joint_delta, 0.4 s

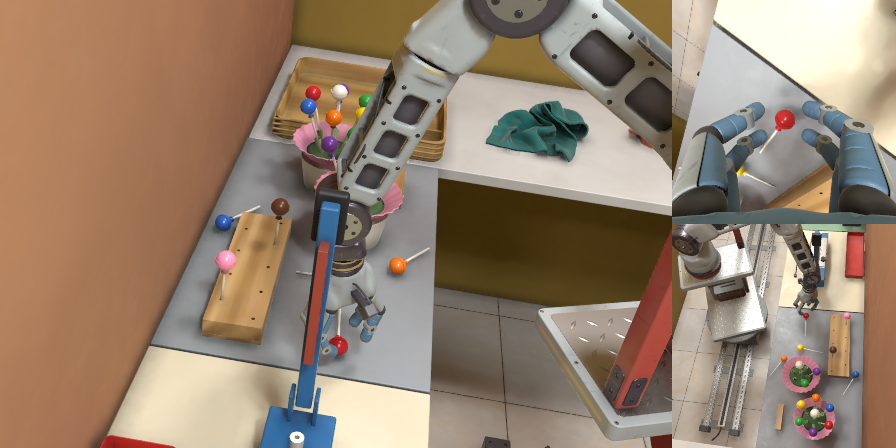R joints -62 54 108 -18 25 -26, 450 427 61, 7 -14 -99, -26 95 -16, 41, tips 18 -29 147, 18 28 147, -18 29 147, -18 -29 147. Torso joints 554. Base. Camera -430 751 896, 79 -26 -56, -23 -97 11

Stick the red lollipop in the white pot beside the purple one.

R504545485485475512492t500505500i500495500m500495500r500505500 B500500500
